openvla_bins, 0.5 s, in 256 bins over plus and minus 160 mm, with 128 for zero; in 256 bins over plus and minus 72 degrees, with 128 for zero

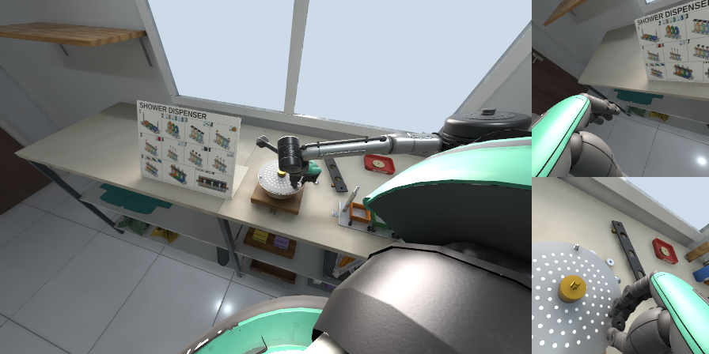R 107 21 595, -2 68 73, 68 -52 51, 12, tips 15 32 124, 24 57 125, 7 62 125, -10 43 56, -22 42 51. L -363 17 202, -2 69 73, 53 62 -58, 96, tips 15 12 123, 21 -106 124, 4 -106 125, -13 -107 122, -28 -104 102. Base. Head -32 45. Camera 555, 2 -69 -72

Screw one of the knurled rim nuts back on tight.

128 128 128 128 142 143 0 128 128 128 128 128 128 128 128 128 128 128 128 128 128 128 128 128 128 128 128 128 255 128 128 128 128 128 128 128 128 128 128 128 128 128 128 128 128 128 128 128 128
